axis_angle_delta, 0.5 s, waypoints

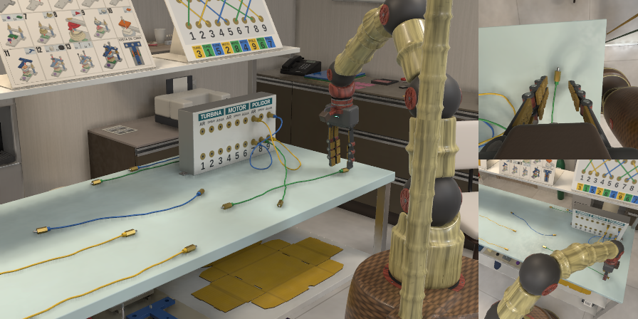R 479 -361 864, 0 -10 -99, -100 8 -1, 44. Base. Camera -499 1280 1467, 62 -73 -30, -76 -65 0

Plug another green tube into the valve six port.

position: 0.4 -0.2 -1.8; rotation: 0.05 -0.03 -1.00 10.1; gripper: 2.4
base: 0.0 -0.1 0.0
